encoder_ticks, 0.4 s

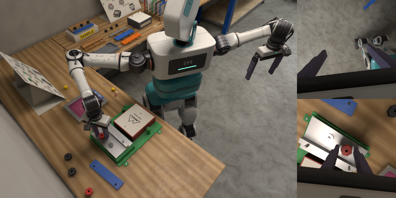R joints 74 111 -78 122 -87 85 -133, 258 -500 86, 0 0 -100, -59 -81 0, 45. L joints 157 78 -117 123 123 -115 49, 279 349 289, 0 0 -100, 0 -100 0, 128. Torso joints 375. Base. Camera 888 -417 1026, -64 18 -75, 29 96 -2
2895,3315,1162,3434,1063,3014,537,45,3831,2934,718,3443,3451,742,2606,128,375,0,0,2048

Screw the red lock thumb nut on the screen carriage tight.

2904,3314,1155,3432,1063,3017,141,5,3831,2934,718,3443,3451,742,2606,128,375,0,0,2048
